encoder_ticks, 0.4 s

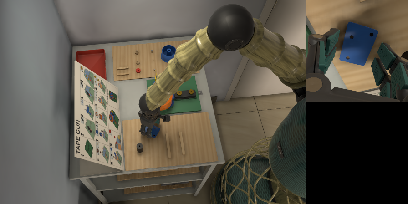R joints 137 -4 -1 115 10 -22 26, 669 -209 33, 1 0 -100, 54 84 0, 68. Torso joints 662. Base. Camera 682 320 1286, -2 -46 -89, -100 7 -1
3603,2005,2034,3354,2159,1802,2340,68,662,0,0,2048

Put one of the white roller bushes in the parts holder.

3690,2011,1997,3379,2171,1733,2365,32,662,0,0,2048
